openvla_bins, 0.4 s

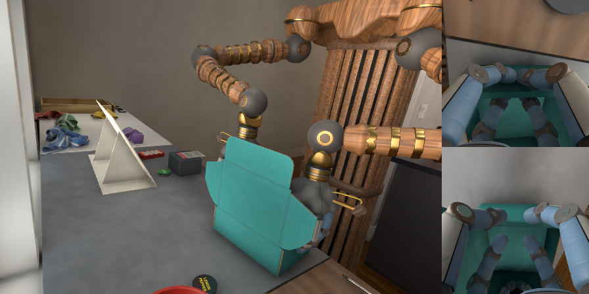R 47 141 794, -16 95 25, 99 16 1, 40, tips 0 -30 178, 30 0 178, 0 30 178, -30 0 178. L 199 249 649, -17 97 20, 4 21 -98, 9, tips 0 15 176, 14 3 176, -1 -14 176, -14 -2 176. Base. Camera 1323, 11 -95 -29

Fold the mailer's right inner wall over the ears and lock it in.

141 133 114 142 126 141 52 128 128 128 128 128 128 128 128 128 128 128 128 128 128 128 128 128 128 0 128 128 128 128 128 128 128 128 128 128 128 128 128 128 128
